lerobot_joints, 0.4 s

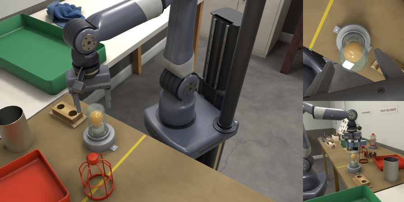R joints -5 7 90 0 83 115, 403 27 159, 0 -1 -100, 94 -34 0, 73. Torso joints 508. Camera 605 620 705, -43 -62 -66, -83 56 0
{"j1.pos": -4.7, "j2.pos": 7.0, "j3.pos": 89.8, "j4.pos": -0.4, "j5.pos": 83.4, "j6.pos": 114.8, "grip.pos": 67, "t1.pos": 507.7}

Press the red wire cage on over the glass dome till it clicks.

{"j1.pos": -12.2, "j2.pos": 11.8, "j3.pos": 78.9, "j4.pos": -0.2, "j5.pos": 89.9, "j6.pos": 122.3, "grip.pos": 62, "t1.pos": 507.7}
